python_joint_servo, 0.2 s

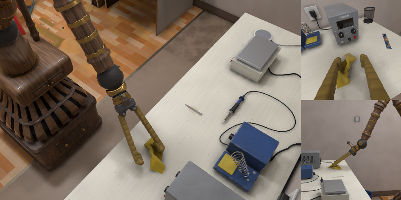R joints -5 31 124 37 -30 161, 937 -17 843, 76 -23 -61, -29 -96 0, 71. Camera 1204 -354 1778, -36 46 -81, 78 63 1
arm.servo_j([-0.084, 0.533, 2.162, 0.639, -0.519, 2.809])
arm.gripper.move(0.071)

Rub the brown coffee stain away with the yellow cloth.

arm.servo_j([-0.097, 0.466, 2.190, 0.703, -0.492, 2.749])
arm.gripper.move(0.100)
